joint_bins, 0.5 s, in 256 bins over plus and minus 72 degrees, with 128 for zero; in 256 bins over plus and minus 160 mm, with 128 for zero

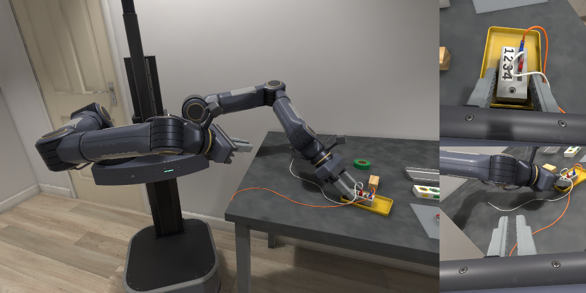R joints -4 89 80 58 144 -56 134, 477 285 201, -32 88 -35, 93 22 -28, 9. L joints 84 64 70 93 44 -42 72, 532 604 23, 64 45 -62, 58 -82 0, 42. Torso joints 469. Camera 1039 102 445, -91 18 -38, 22 97 -6

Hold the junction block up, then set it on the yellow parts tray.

128 128 128 128 128 128 128 22 132 124 131 136 129 126 131 98 128
